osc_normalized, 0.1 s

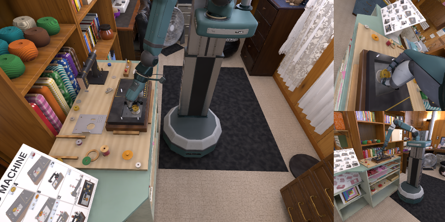R 491 -403 963, -4 -7 -100, 79 -62 1, 16, tips 15 25 124, 15 67 126, 6 45 63. Base. Camera 1076 -255 1606, -66 0 -75, -2 100 2

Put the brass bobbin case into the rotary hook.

[0.002, -0.002, -0.007, 0.000, 0.000, 0.000, 0.99, 0.000, 0.000, 0.000, 0.000, 0.000, 0.000, 0.000, 0.000, 0.000, 0.000, 0.000, 0.000]
